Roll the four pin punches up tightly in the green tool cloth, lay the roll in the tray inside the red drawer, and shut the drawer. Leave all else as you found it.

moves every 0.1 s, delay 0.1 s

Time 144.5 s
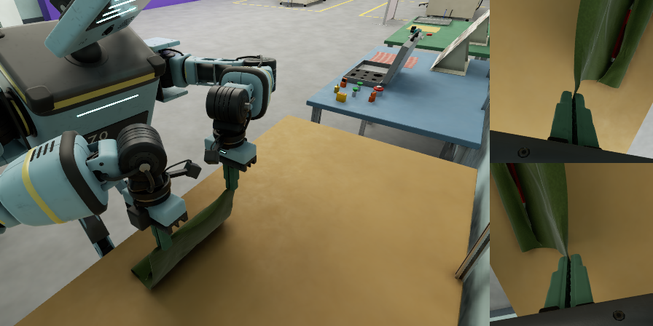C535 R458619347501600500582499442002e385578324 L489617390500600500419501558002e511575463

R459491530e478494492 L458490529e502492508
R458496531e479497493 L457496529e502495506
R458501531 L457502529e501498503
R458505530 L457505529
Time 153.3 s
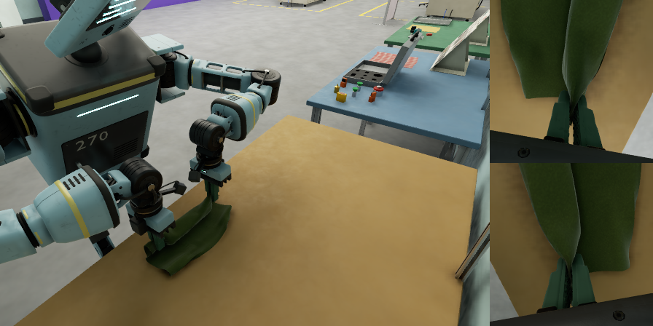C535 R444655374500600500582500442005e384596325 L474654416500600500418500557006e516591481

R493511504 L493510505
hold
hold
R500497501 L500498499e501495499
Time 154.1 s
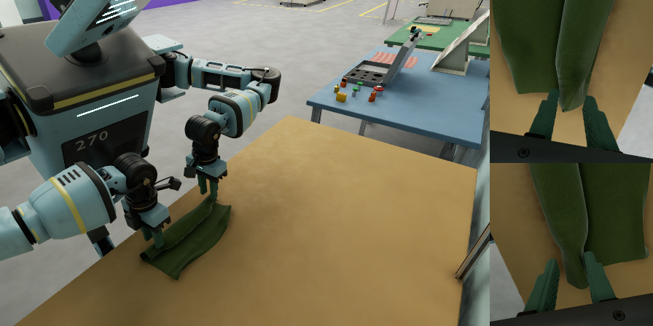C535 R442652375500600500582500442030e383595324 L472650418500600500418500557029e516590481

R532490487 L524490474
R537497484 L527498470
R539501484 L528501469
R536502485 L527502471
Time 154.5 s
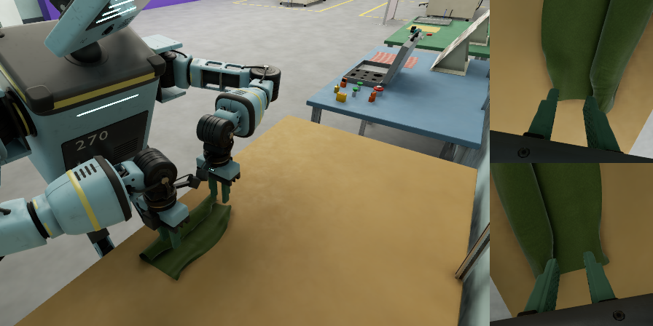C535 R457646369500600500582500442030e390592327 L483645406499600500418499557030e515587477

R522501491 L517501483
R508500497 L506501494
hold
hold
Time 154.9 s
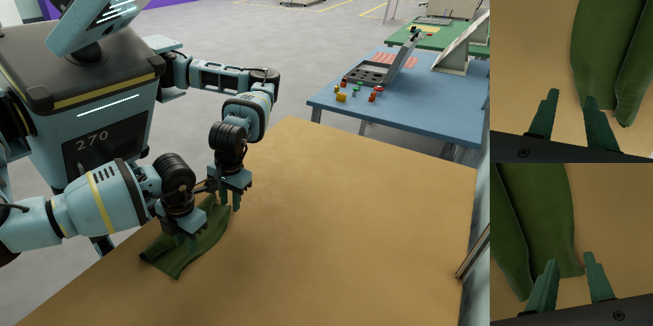C535 R464647366500600500582500442030e395592330 L488645400499600500418499557030e514588473

R498511496 L496510498e499501496
R495521493 L492520496
R493525492e493509497 L489525495
R495523493 L490523496
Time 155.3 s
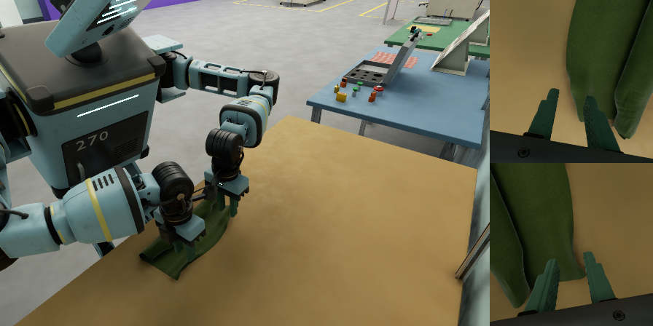C535 R463651364500600500582500442030e394594329 L487649399499600500418500557030e514589471

R497518495 L494518498
R499513498 L498513499
R500509500 L500510500
R500509501 L500509500
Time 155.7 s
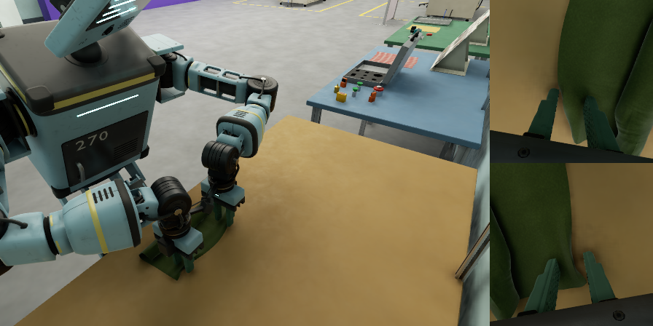C535 R462659362500600500582500442030e392597329 L484658398499600500418500557030e512593469

R500506500 L501505500
hold
hold
R499503500500500500491 L500503500500500500490
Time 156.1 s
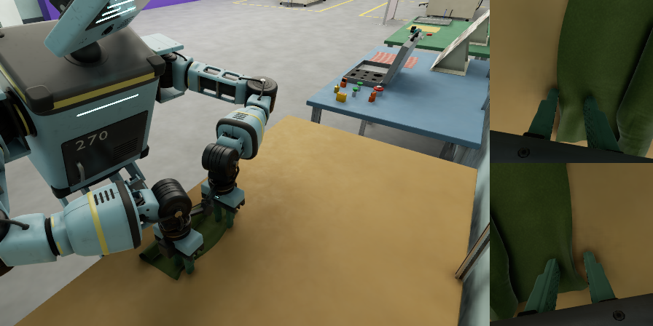C535 R462660362500600500582500442030e392598329 L484659398500600500418500557030e512594469

R499503501500500500483 L500503501500500500490
L499502501501500500490
R499503500500500500493 L500502501501500500490
R499503500500500500494 L500502501500500500492
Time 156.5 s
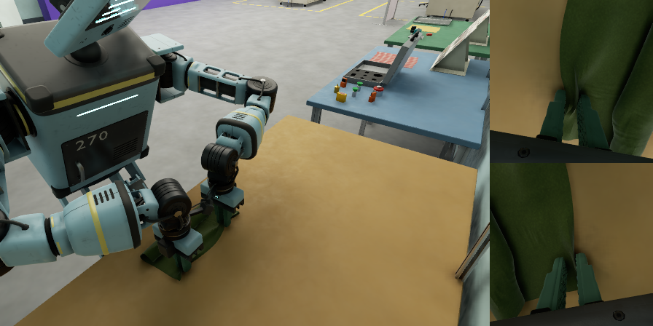C535 R462660363500600500582500442013e392598329 L484659398500600500418500557015e512594469

R499502500499500500495 L500502501500500500495
R498502500 L499502501
R498502501 L499501501
L499501501
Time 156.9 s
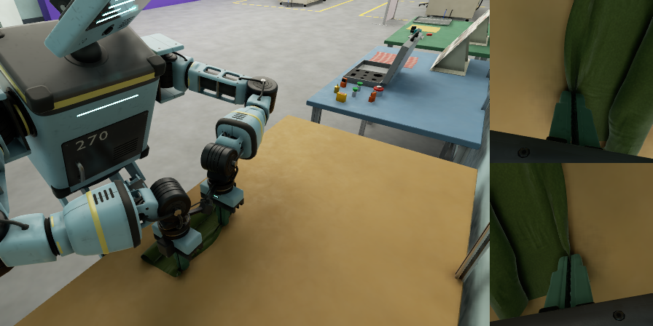C535 R461660363500600500582500442002e392598329 L483659398500600500418500557003e512594469

R498501501 L499500502
hold
R499501500
hold
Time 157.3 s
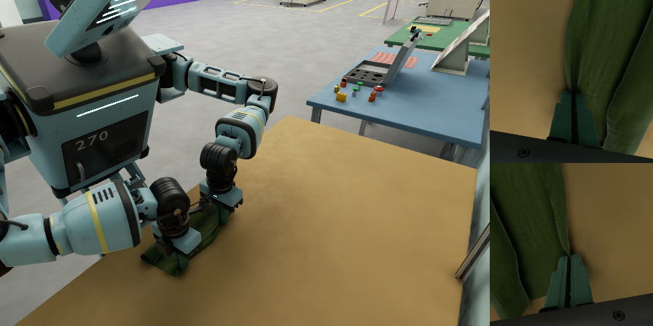C535 R461660363500600500582500443002e391598329 L483659399500600500418500557003e512594469

hold
R494488503 L497487502
R488476507 L492474505
R485470510 L488469508
R483472512 L484473511e502485502
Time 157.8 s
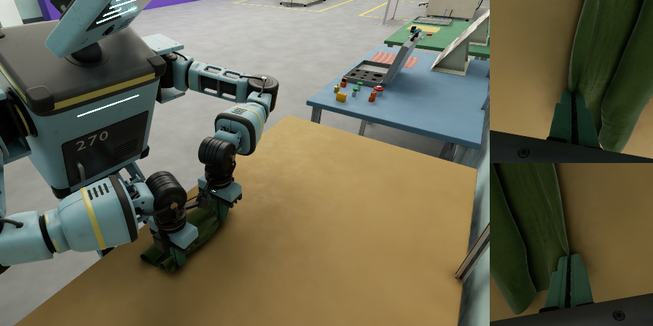C535 R459655365500600500582499442002e390596328 L482654399500600500418500557003e513592470

R481477514 L481477513e502486502
R478482516e492490495 L478483515e502490502
R474490518e492494495 L475490517
R473495519e492498496 L473495518
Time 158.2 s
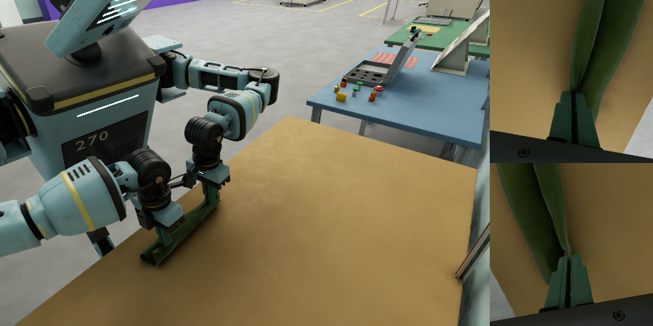C535 R450645371500600500582499442002e387592325 L473644405500600500418500557003e514587471

R473503519e493502497 L473503519
R474508519 L474508518
R475515518 L475514517
R478518516 L478518515
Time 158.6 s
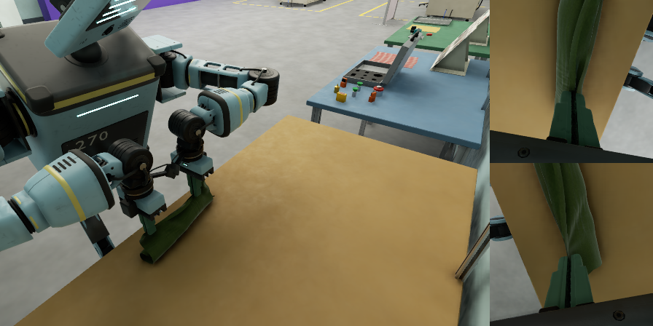C535 R439646379500600500582500443002e384592324 L462644413500600500418500557003e514588471

R485522510 L485521510
R493522505500500500520 L492521505500500500519
R496514502 L496515503
R496506503 L496506503
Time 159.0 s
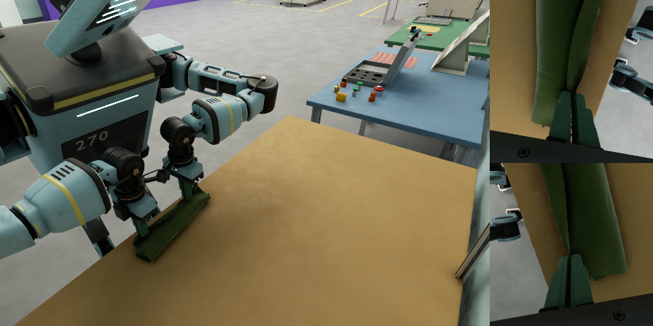C535 R432654384500600500582500442004e382598324 L456653418500600500418500557010e512593470

R496501503 L496501503
R495501504 L495501503
R493501505 L493501505
R491498506 L491498506
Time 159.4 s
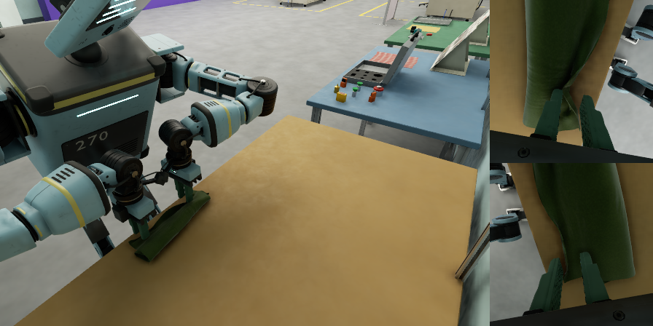C535 R430656385500600500582500442022e382599324 L454655419500600500418500557022e512595469

R493487505 L493487505e501490497
R497475502 L497474502
R500467500 L500467499
R501468499 L501468499
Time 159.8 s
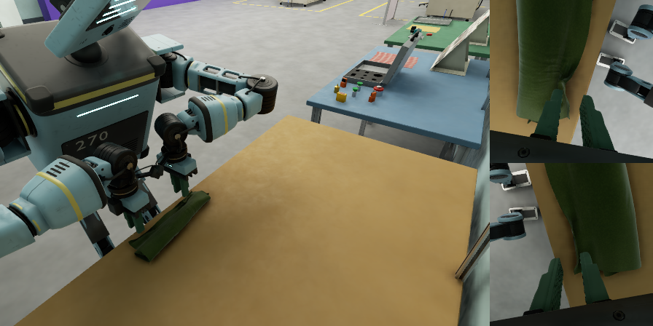C535 R427651387500600500582499443022e382597324 L451649421500600500418501557022e512591468

R501480499 L501480499
R501493500 L500493500
hold
hold
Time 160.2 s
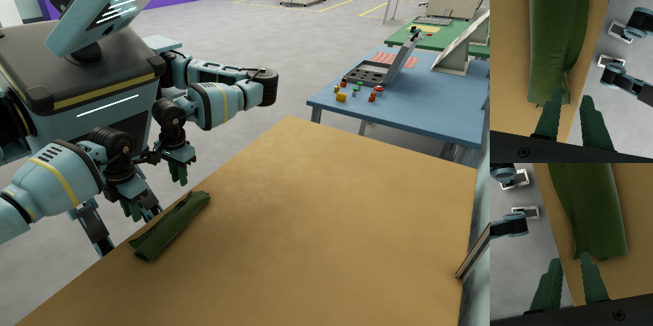C535 R428642387500600500582500443022e383592323 L451640421500600500418500557022e513586468

B499501501
B493505509
B481511523
R499499502500500500500 B468518540
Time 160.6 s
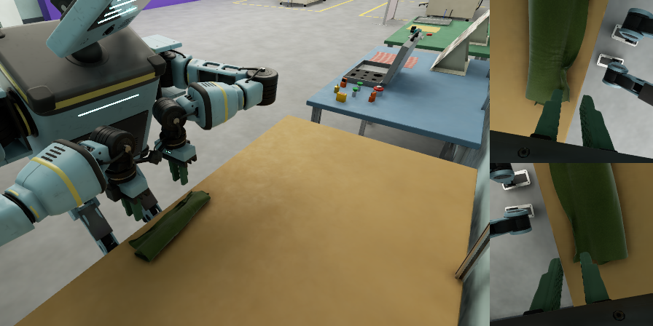C535 R429642389500600500583500444022e384592325 L452640423500600500417500556022e512586470

R498498504 L499499504 B457524553
B451528561
B449528562
B452526559
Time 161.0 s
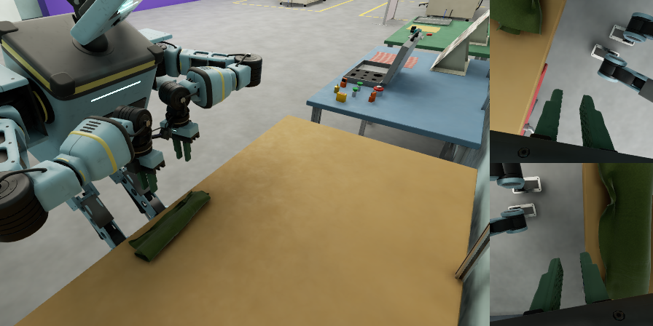C535 R431642418500600500591500458022e396592345 L449640456500600500409500542022e502586507

B459523551
B470517538
B483510522
hold
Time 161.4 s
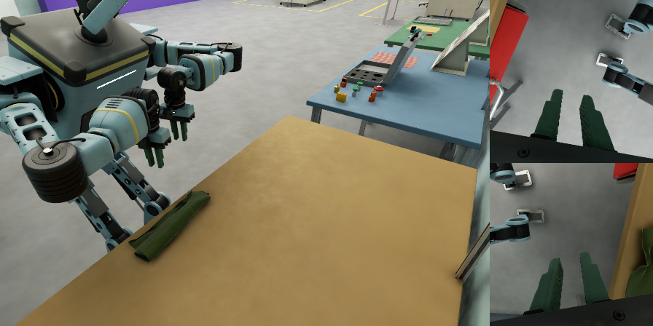C535 R429641444500600499596500471022e406592368 L441640484501600500404501529022e486586545

hold
hold
hold
hold
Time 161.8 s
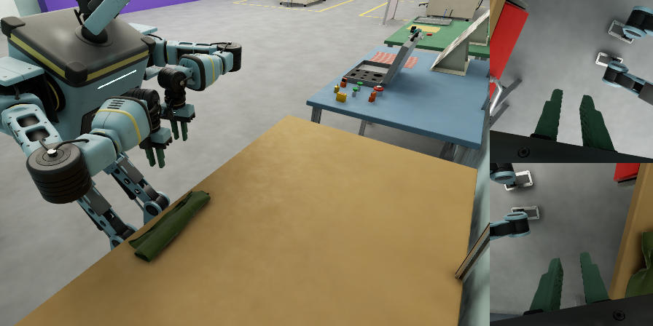C535 R430642443500600500596500471022e407592369 L442640483500600500404500529022e484586547

hold
hold
R502501478500503500540 L516515511498504496514
R504502456500506500540 L532531523496508492500
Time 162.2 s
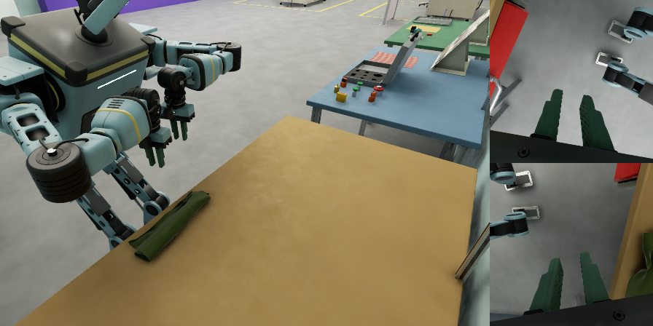C535 R430642443500600500596500471022e407592369 L442641483501600500404501529023e484586547

R505502446500507500540 L538537528495510490500
R505502446500507500538 L539537528496510490500
R505502446500507500500 L538536528496510490500
R505502447500507500500 L538536528495510490500
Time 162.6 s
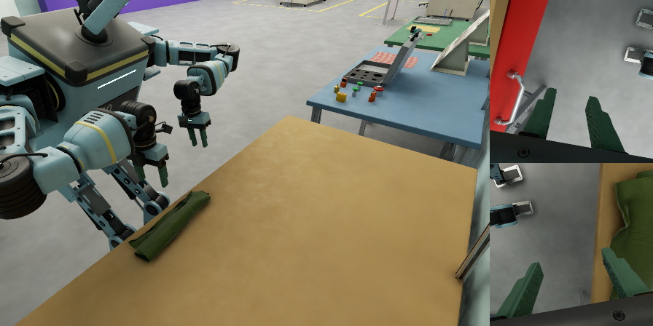C535 R432643420500600500592500461078e389591358 L458656495514599492411516542036e482593567

R505501447499507500500e463493486 L538535527494509488500e480507546
R504502447499507500500e468492490 L536533525493508486500
R505502447500507500500 L529525520491507483500
R505502447500507500500 L521516514489504481500
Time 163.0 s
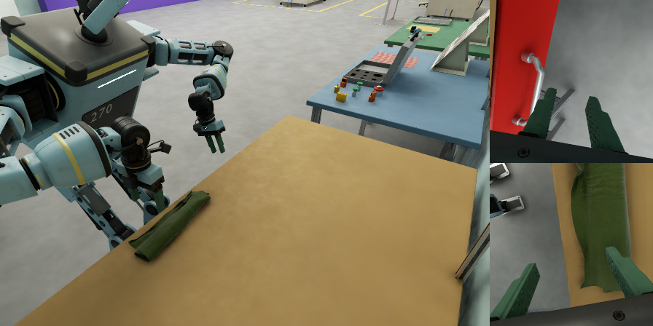C535 R434643400500600500588500453080e373589351 L472670505527594482420533550036e473596587

R505501446499507500500 L514508508487502479500
R504502451499507500500 L509504504486501479500
R503502469 L507501502486501479500
R501501489 L507499502486500480500
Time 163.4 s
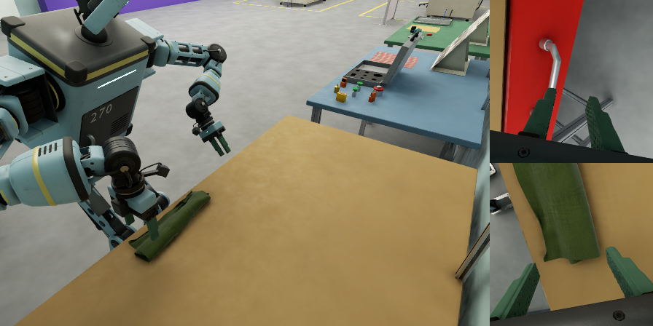C535 R436644375500600500582500443080e363588349 L480675509555575463438566543036e464602599

L507498503486500480500
L505498503486501480500e488514506
L502499501491501487500
hold
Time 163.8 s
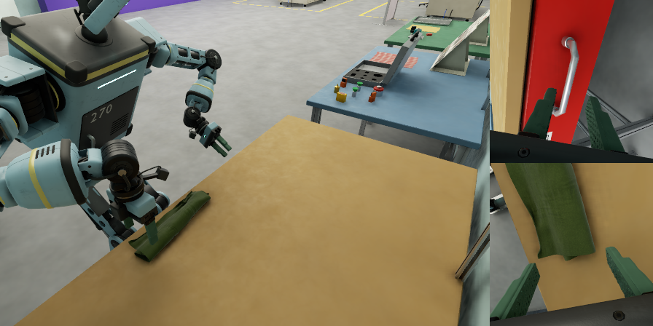C535 R436644375500600500582500443080e362588349 L482674511572549450460587528036e458609603

hold
hold
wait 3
L500499499
hold
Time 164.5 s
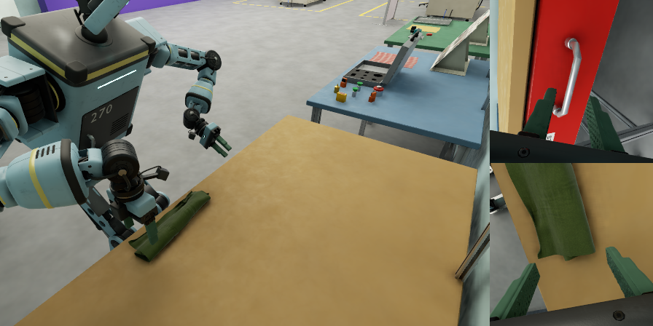C535 R436644375500600500582500443080e362588349 L482674510572547450461588527036e457610603

hold
hold
L512508495
L524515490
L529518487
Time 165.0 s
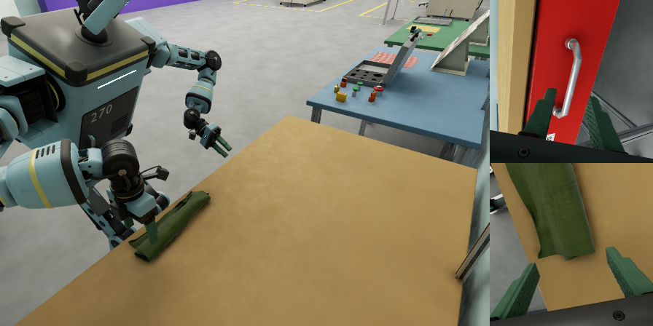C535 R436644375500600500582500443080e363588349 L483674510572547450461588527036e458610602

L527517488
L520512491
L513507493e507502490
L508505494
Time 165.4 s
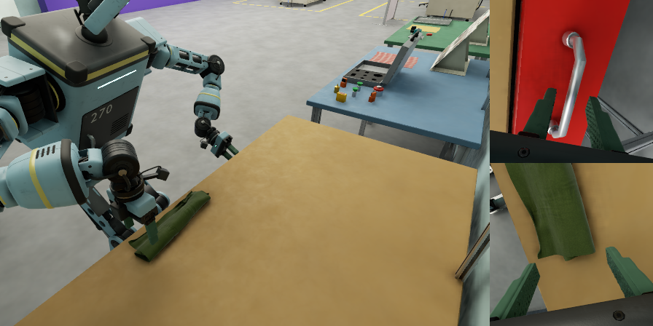C535 R436644375500600500582500443080e363588349 L495682504572547450461588527036e461614596

L507505495
L504503497
hold
hold
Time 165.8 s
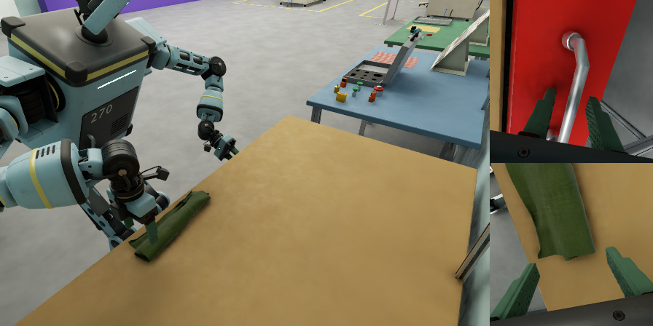C535 R436644375500600500582500443080e363588349 L498684502572547450461588527036e463614593

L500500500500500500464
hold
hold
hold
hold
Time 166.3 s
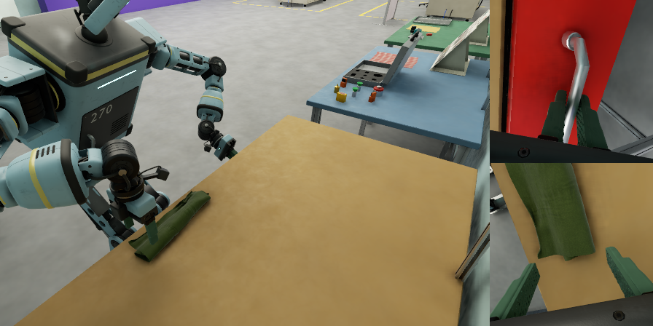C535 R436644375500600500582500443080e363588349 L498684502572547450461588527014e463614593

hold
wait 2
L489500507
L477500514
L462500524
